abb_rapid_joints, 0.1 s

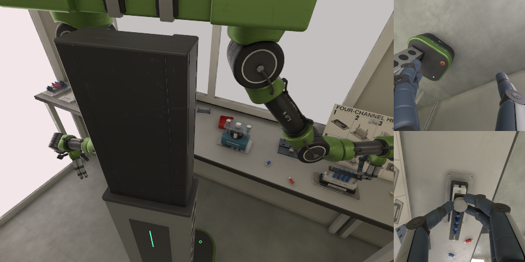R joints 78 35 60 38 -86 104, 276 -800 972, -1 0 -100, -100 3 1, 15, tips 0 -17 145, 12 16 147, -12 16 146. L joints 80 -1 77 33 -66 122, 195 548 765, -4 -24 -97, 87 47 -15, 126, tips 0 75 145, 12 -74 147, -12 -74 147. Torso joints 744. Base. Camera -453 -177 1663, 77 13 -63, 19 -98 4
T_ROB_R: MoveAbsJ [77.6,35.2,60.3,38.1,-85.6,104.5], vmax, fine, tool0;
T_ROB_R: g_MoveTo 15.4;
T_ROB_R: Set_thumb [0.0,-16.8,144.6];
T_ROB_R: Set_index [11.5,15.6,146.6];
T_ROB_R: Set_middle [-11.5,15.8,146.0];
T_ROB_L: MoveAbsJ [80.0,-1.1,77.2,33.2,-66.0,122.4], vmax, fine, tool0;
T_ROB_L: g_MoveTo 126.1;
T_ROB_L: Set_thumb [0.0,75.2,145.4];
T_ROB_L: Set_index [11.5,-74.1,146.5];
T_ROB_L: Set_middle [-11.5,-74.1,146.5];
Set_torso [744.3];
Set_base [0.0,0.0,0.0];

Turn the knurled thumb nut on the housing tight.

T_ROB_R: MoveAbsJ [75.6,28.6,71.2,26.3,-69.6,137.0], vmax, fine, tool0;
T_ROB_R: g_MoveTo 0.1;
T_ROB_R: Set_thumb [0.0,-2.0,138.7];
T_ROB_R: Set_index [11.5,2.6,141.5];
T_ROB_R: Set_middle [-11.5,4.8,141.9];
T_ROB_L: MoveAbsJ [80.0,-1.1,77.1,33.2,-66.0,122.3], vmax, fine, tool0;
